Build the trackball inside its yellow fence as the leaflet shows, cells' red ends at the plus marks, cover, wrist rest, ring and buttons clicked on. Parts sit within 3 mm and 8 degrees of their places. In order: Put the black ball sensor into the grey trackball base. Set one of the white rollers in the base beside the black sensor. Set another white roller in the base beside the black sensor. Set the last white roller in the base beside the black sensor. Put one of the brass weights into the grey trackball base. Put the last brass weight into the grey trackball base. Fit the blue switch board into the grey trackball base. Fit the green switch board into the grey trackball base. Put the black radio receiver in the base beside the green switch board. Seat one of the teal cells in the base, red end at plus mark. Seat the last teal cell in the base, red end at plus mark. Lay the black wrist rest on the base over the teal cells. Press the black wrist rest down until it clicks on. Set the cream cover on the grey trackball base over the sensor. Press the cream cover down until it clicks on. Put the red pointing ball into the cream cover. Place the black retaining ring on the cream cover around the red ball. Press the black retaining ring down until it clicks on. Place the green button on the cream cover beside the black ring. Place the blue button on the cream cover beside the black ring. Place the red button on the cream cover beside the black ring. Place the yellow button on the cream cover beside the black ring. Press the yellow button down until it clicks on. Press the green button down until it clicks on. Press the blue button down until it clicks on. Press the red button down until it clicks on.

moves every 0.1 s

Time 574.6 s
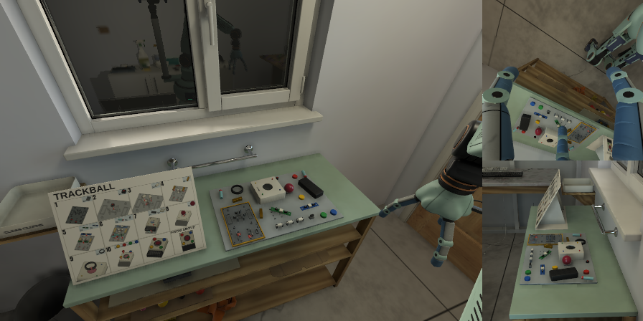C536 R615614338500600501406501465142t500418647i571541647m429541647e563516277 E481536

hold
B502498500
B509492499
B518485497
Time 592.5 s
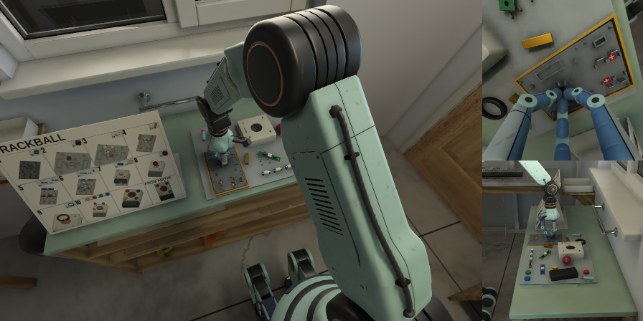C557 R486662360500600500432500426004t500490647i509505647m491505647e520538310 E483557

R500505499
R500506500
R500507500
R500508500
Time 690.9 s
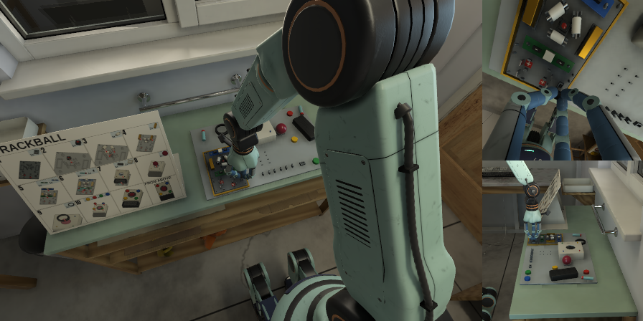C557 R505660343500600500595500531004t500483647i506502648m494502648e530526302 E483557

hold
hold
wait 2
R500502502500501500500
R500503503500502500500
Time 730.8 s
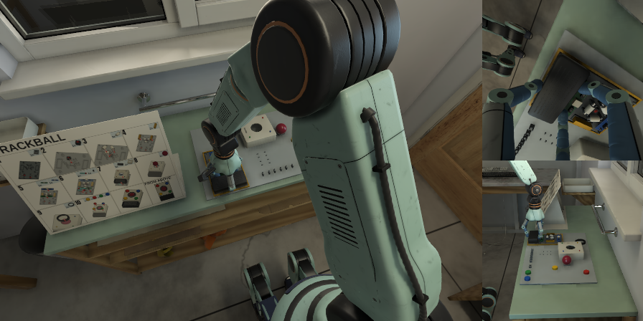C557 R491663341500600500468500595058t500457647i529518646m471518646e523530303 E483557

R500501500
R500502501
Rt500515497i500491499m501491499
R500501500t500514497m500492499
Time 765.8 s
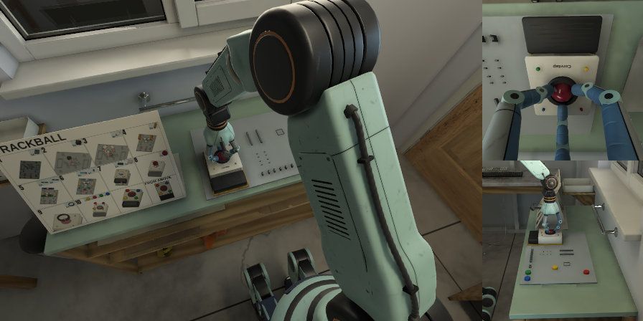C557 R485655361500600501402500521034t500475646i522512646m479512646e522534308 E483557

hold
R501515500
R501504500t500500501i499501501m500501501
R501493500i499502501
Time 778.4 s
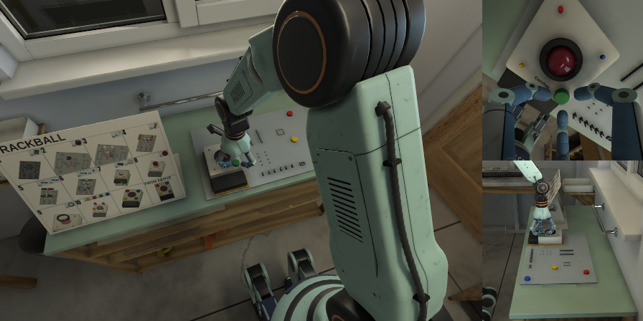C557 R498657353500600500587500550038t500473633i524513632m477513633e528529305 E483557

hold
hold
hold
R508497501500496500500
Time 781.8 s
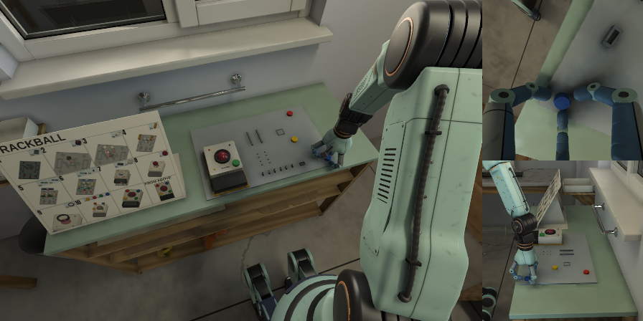C557 R583671368500600500469500595038t500473633i524513632m477513633e566539320 E483557

Ri496498500m505497500
Rt500503500i496498500m504497500
Rt500502500i496498500m504497500
Rt500503500i496498500m505497500
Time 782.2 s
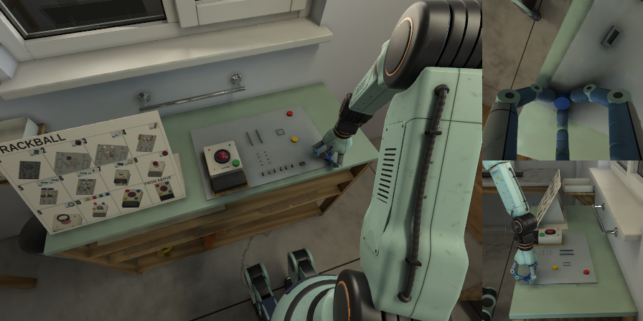C557 R583671368500600500469500595025t500480633i518510632m482510633e566539320 E483557

Rt500503500i496498500m505498500
Rt500499500i499500500m501500500
R500501500t500501498i497498498m503498497
Rt500502497i495497496m505497496
Rt500503498
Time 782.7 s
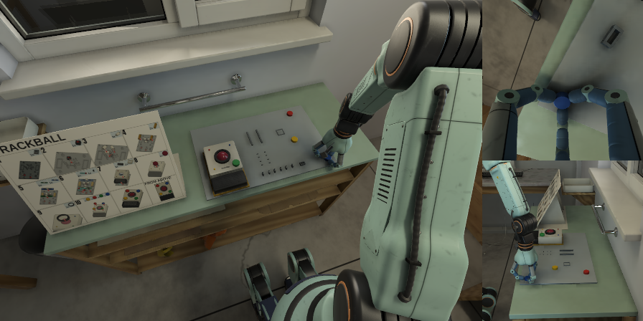C557 R583671368500600500469500595022t500480632i516509632m484509632e566539320 E483557

Ri496498498m504498498
Rt500501500i498499500m503499499
hold
Ri498499499
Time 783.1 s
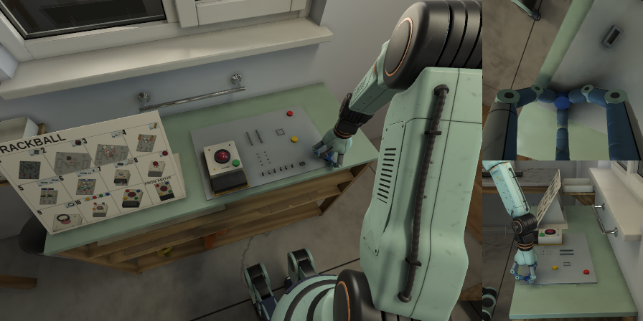C557 R583671368500600500469500595022t500480632i517509633m484509632e567539320 E483557

hold
R500499500
R500494500
R498489500500499500500
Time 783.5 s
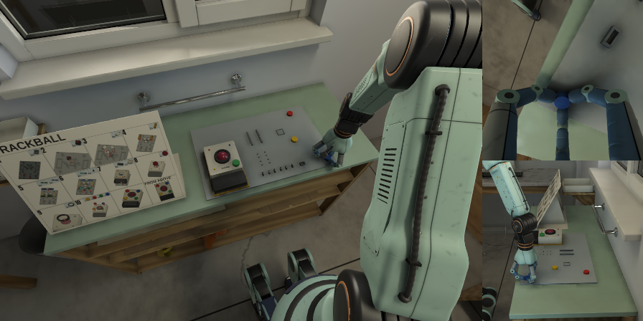C557 R583670368500600500469500595022t500480632i516509632m484509633e566538319 E483557

R492487501
R482489501500498500500
R467491503500497500500
R455492503500496500500
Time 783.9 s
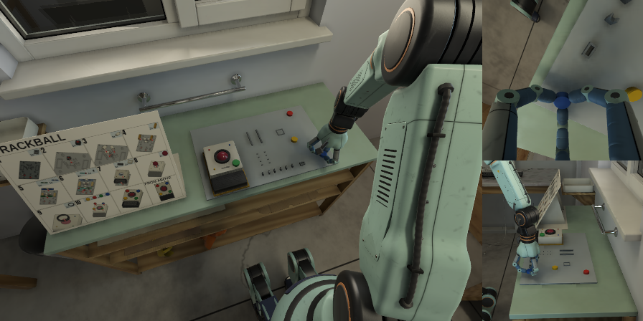C557 R578666368500600500467500594022t500480632i516509632m484509633e562534317 E483557

R448492504500495500500m502498498
R445493504500494500500
R444493505500494501500
R444493505500495501500
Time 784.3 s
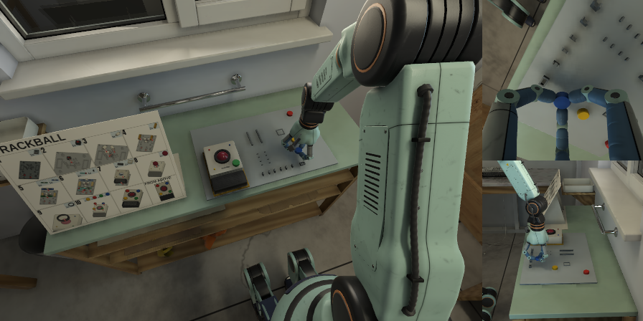C557 R552662369500600500459500591022t500480632i516509632m484508632e550532315 E483557

R444494505500495500500
R445494504500494500500t500502499
R444494504500494501500
R443494504500495501500
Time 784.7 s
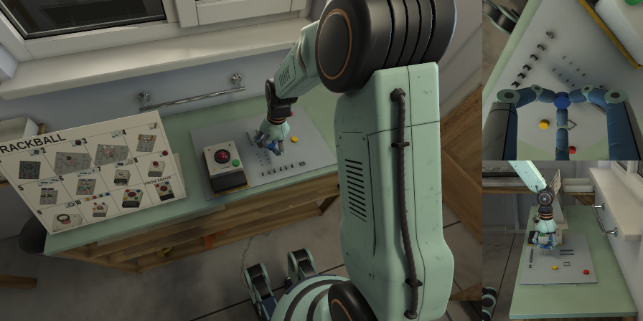C557 R530660371501600500452500588022t500480632i516509632m484508632e539533314 E483557

R444495505500495501500i497498498
R445495505500495501500i498498498
R448496504500495500500
R452496504500495500500i498499499
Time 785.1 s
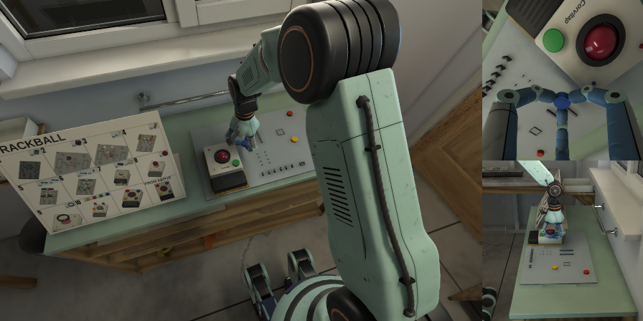C557 R502657372501600500445500583022t500480632i516509632m484508632e529537314 E483557

R465498503500496501500
R479500502m502498499
R492502500
R498503500
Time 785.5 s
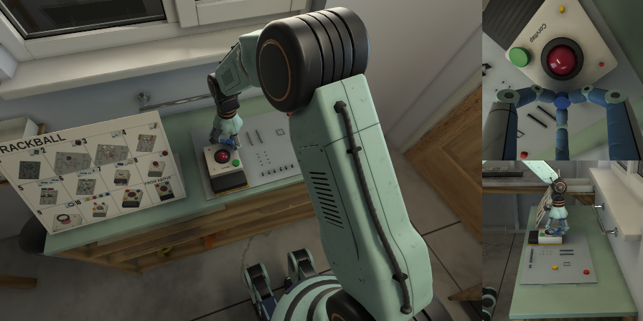C557 R492657373500600500442500581022t500480632i516509632m484508632e524540314 E483557

hold
hold
hold
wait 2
R500503500
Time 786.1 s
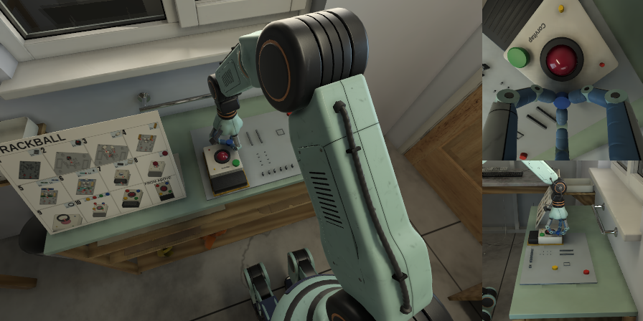C557 R492657373500600500442500581022t500480632i516509632m484508632e524540314 E483557

R500507500
R500507500
R500505500
R500503500
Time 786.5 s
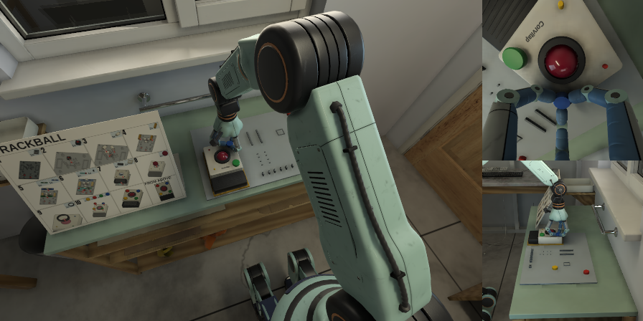C557 R492660373500600500442500581022t500480632i516509632m484508632e524541315 E483557

hold
hold
Rt500501499i499499499m501499499
Rt500500501i499500500m501500500
Rt500498500i502501500m498501500
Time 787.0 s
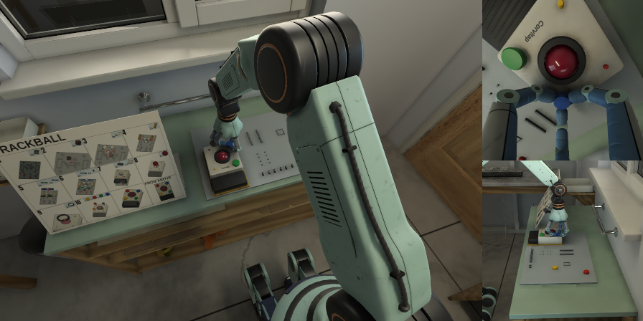C557 R492660373500600500442500581023t500479633i517509632m484508632e524541315 E483557

Rt500496500i504502500m496502500
Rt500493500i507504500m492505500
hold
Rt500497500m496503500
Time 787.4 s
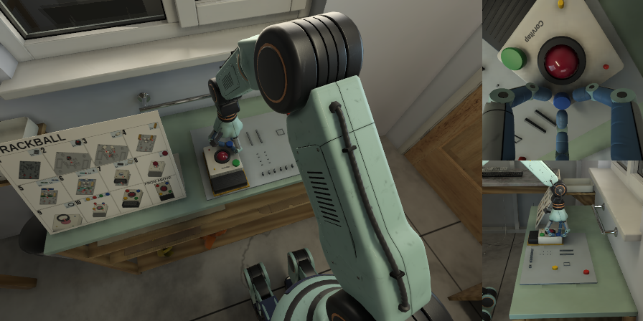C557 R492660373500600500442500581037t500473633i523513632m477512632e524541315 E483557

hold
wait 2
R500496500
R500488500
R500487500
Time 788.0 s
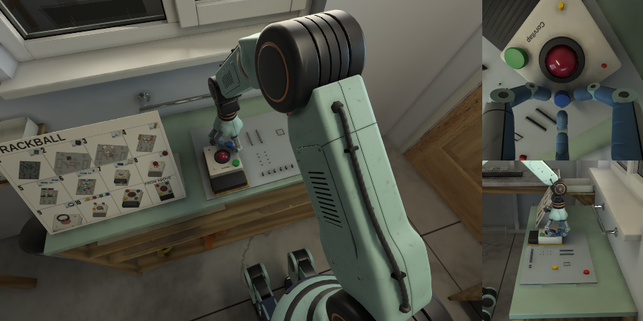C557 R492658373500600500442500581038t500473632i524513632m476513632e524540314 E483557

hold
hold
R500500500
hold
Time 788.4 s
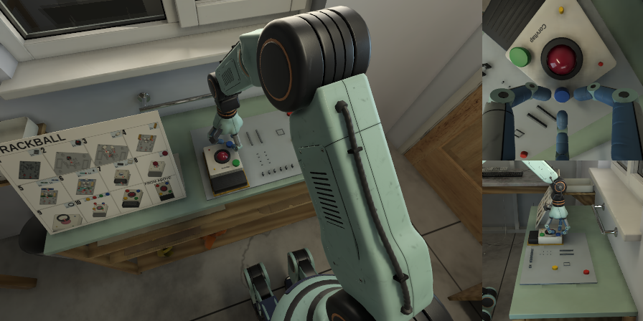C557 R492656373500600500442500581038t500473632i524513632m476513632e524539314 E483557

R503498503500498500500
R509496507500496500500
R519496515500492500500
R531499524500487500500
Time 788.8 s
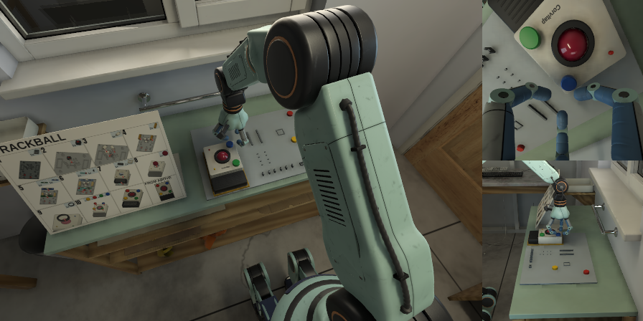C557 R498655378500600500434500575038t500473632i524513632m476513632e527539315 E483557

R539503531500483500500
R543505534500481500500
R544507535500481500500
R544507535500481500500
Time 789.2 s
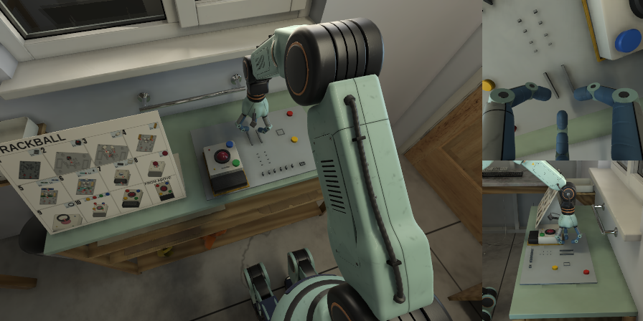C557 R516657393500600500416500554038t500473632i524513632m476513632e534546323 E483557

R545507535500481500500
R545508535501481500500
R544508535501480500500
R544508535501480500500
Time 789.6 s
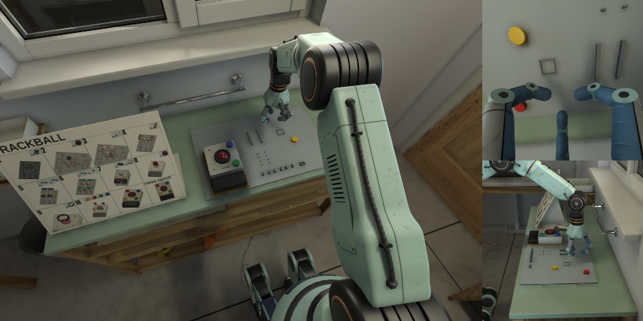C557 R533660407500600499405500531038t500473632i524513632m476513632e543557331 E483557

R544509534501481500500
R542510532501482500500
R535511527501485499500
R523511519501490499500
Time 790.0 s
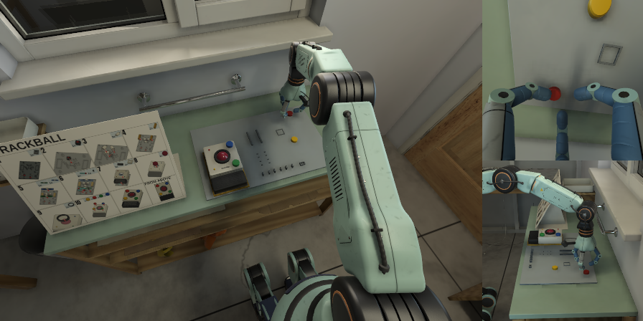C557 R551664421500600500400500505038t500473632i524513632m476513632e552575338 E483557

R512510511500494500500
R504507504
hold
hold
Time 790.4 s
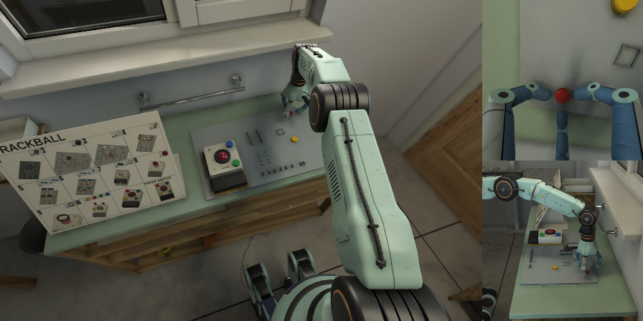C557 R554667424500600499400500499038t500473632i524513632m476513632e554583340 E483557

R500500500
hold
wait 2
R499501501
R499503501
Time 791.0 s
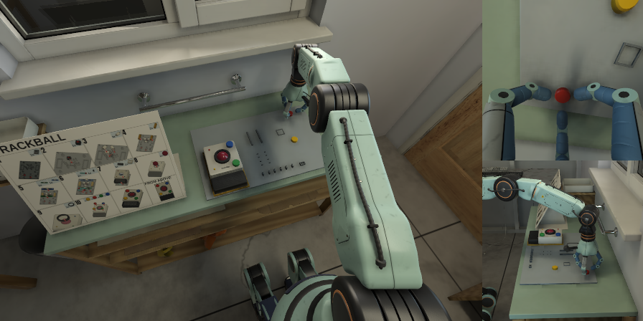C557 R554667424500600500400500500038t500473632i524513632m476513632e554583340 E483557

R500507501
R500509500
R500508500
R500505500
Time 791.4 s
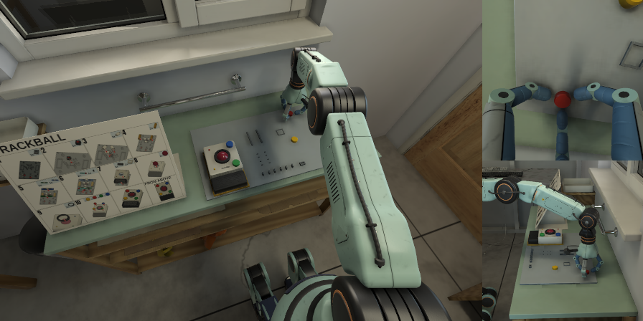C557 R554670424500600500400500500038t500473632i524513632m476513632e554586340 E483557

R500503500
hold
hold
Rt500506500i496498500m504498500
hold
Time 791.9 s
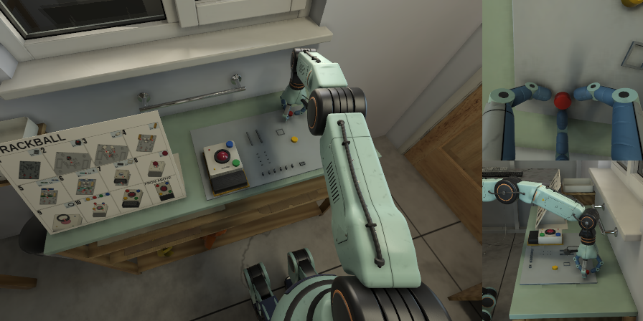C557 R554671424500600500400500500037t500474632i523513632m477513632e554586340 E483557

Rm504498500
Rt500503500i496498500m504498500
Rt500502500i496498500m504498500
Rt500502500m504498500
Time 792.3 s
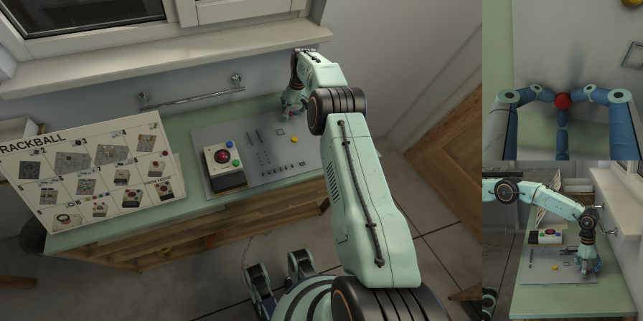C557 R554671424500600500400500500026t500480632i518511632m482510632e554586340 E483557

Rt500503500i496498500m504498500
Rt500499500i499500500m501500500
Rt500501499i497498498m503499498
Rt500502498i496497497m504498497
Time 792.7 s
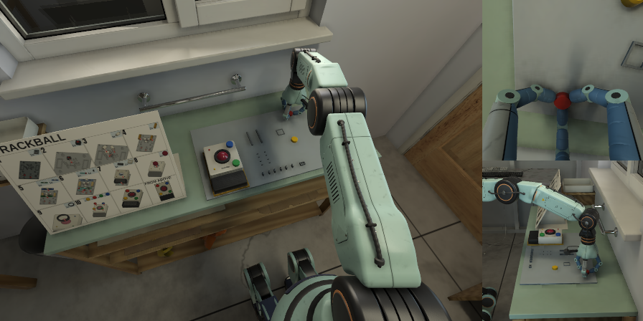C557 R554671424500600500400500500024t500480633i517510633m483509633e554586340 E483557

hold
Rt500503498i496498498m504498498
Rt500503499
hold
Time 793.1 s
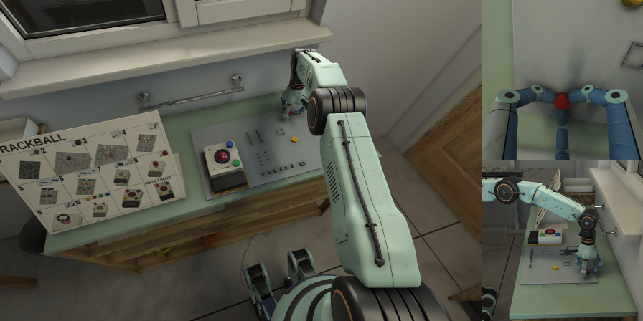C557 R554671424500600500400500500022t500480632i517509632m484509632e554586340 E483557

hold
R500494500
R499488499
R494486495500499500500
